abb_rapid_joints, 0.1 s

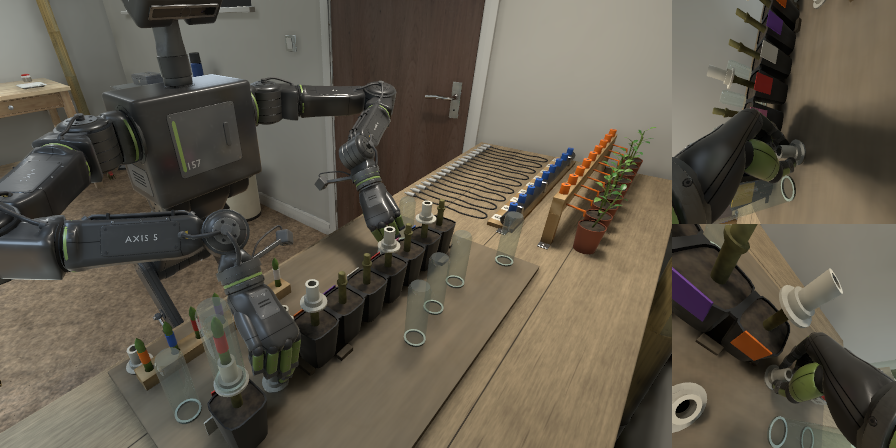R joints 85 45 -95 104 46 -75 65, 546 -207 38, 0 -19 -98, 100 0 0, 7, tips 15 32 125, 15 63 126, 6 43 74, -10 40 66, -22 39 60. L joints 86 56 -100 122 43 -56 29, 480 183 37, 26 27 -93, -71 71 0, 9, tips 15 -29 124, 15 -62 126, 7 -43 75, -10 -40 66, -22 -39 59. Torso joints 397. Base. Camera 880 -413 520, -59 63 -51, 74 67 -3
T_ROB_R: MoveAbsJ [85.2,44.6,-95.3,104.5,46.0,-74.5,64.8], vmax, fine, tool0;
T_ROB_R: g_MoveTo 6.6;
T_ROB_R: Set_thumb [14.9,31.8,125.1];
T_ROB_R: Set_index [15.3,63.3,125.9];
T_ROB_R: Set_middle [6.1,43.4,74.0];
T_ROB_R: Set_ring [-10.1,40.3,66.1];
T_ROB_R: Set_little [-21.7,38.7,59.6];
T_ROB_L: MoveAbsJ [85.8,56.3,-99.6,122.4,43.4,-55.7,29.5], vmax, fine, tool0;
T_ROB_L: g_MoveTo 8.6;
T_ROB_L: Set_thumb [14.9,-29.0,124.1];
T_ROB_L: Set_index [15.4,-61.8,125.7];
T_ROB_L: Set_middle [6.6,-43.4,74.6];
T_ROB_L: Set_ring [-9.8,-40.3,65.7];
T_ROB_L: Set_little [-21.5,-39.4,59.1];
Set_torso [397.3];
Set_base [0.0,0.0,0.0];

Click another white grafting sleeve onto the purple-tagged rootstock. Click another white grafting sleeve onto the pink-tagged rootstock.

T_ROB_R: MoveAbsJ [87.3,45.2,-93.8,105.4,48.7,-75.9,62.3], vmax, fine, tool0;
T_ROB_R: g_MoveTo 0.0;
T_ROB_R: Set_thumb [15.9,40.8,122.1];
T_ROB_R: Set_index [16.3,54.3,122.9];
T_ROB_R: Set_middle [6.1,43.4,72.0];
T_ROB_R: Set_ring [-10.1,40.3,64.0];
T_ROB_R: Set_little [-20.7,39.7,57.6];
T_ROB_L: MoveAbsJ [88.6,56.8,-98.1,123.4,47.7,-57.6,27.6], vmax, fine, tool0;
T_ROB_L: g_MoveTo 4.9;
T_ROB_L: Set_thumb [15.4,-31.7,124.0];
T_ROB_L: Set_index [15.4,-58.8,124.7];
T_ROB_L: Set_middle [6.5,-43.5,74.7];
T_ROB_L: Set_ring [-9.9,-40.5,65.3];
T_ROB_L: Set_little [-21.2,-39.5,58.4];
